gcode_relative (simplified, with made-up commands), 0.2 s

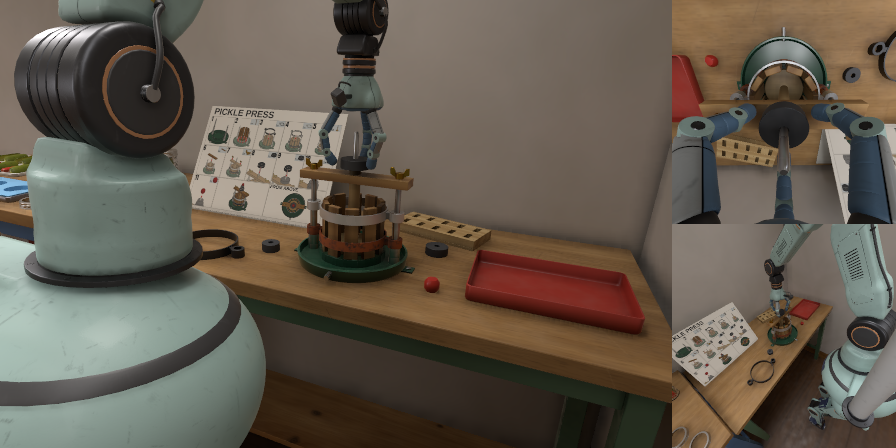R 459 -69 211, 0 0 -100, 49 87 0, 71, tips 0 -44 146, 37 21 146, -38 22 146. Base. Camera -321 -384 366, 86 39 -32, 42 -91 2

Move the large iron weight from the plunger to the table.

G91 G1 X1.3 Y-0.3 Z-0.1 A0.0 B0.0 C0.0 S62.1
M100 (thumb) 0.0 2.6 0.0
M100 (index) -2.2 -1.0 0.0
M100 (middle) 2.1 -1.1 0.0
